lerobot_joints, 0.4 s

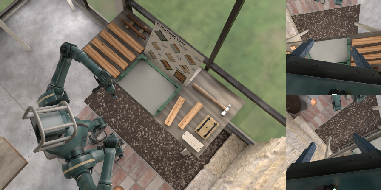R joints -16 133 44 131 -45 78 -121, 290 -199 284, 0 0 -100, 0 100 0, 110. L joints 119 39 -92 107 -64 98 -110, 393 137 295, 0 0 -100, 0 100 0, 110. Torso joints 405. Base. Camera 451 -401 1744, 7 27 -96, 90 -43 -6
{"right_j1.pos": -15.5, "right_j2.pos": 133.3, "right_j3.pos": 43.8, "right_j4.pos": 130.7, "right_j5.pos": -45.0, "right_j6.pos": 77.8, "right_j7.pos": -121.4, "right_grip.pos": 100, "left_j1.pos": 118.7, "left_j2.pos": 38.9, "left_j3.pos": -92.5, "left_j4.pos": 107.0, "left_j5.pos": -64.0, "left_j6.pos": 98.1, "left_j7.pos": -110.4, "left_grip.pos": 100, "t1.pos": 405.5, "forward.pos": 0.0, "left.pos": 0.0, "turn_left.pos": 0.0}

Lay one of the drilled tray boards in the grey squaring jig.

{"right_j1.pos": -15.7, "right_j2.pos": 133.6, "right_j3.pos": 43.9, "right_j4.pos": 130.6, "right_j5.pos": -44.9, "right_j6.pos": 77.7, "right_j7.pos": -121.4, "right_grip.pos": 100, "left_j1.pos": 118.6, "left_j2.pos": 39.0, "left_j3.pos": -92.5, "left_j4.pos": 107.0, "left_j5.pos": -64.1, "left_j6.pos": 98.1, "left_j7.pos": -110.6, "left_grip.pos": 100, "t1.pos": 405.5, "forward.pos": 56.9, "left.pos": -1.9, "turn_left.pos": 5.0}
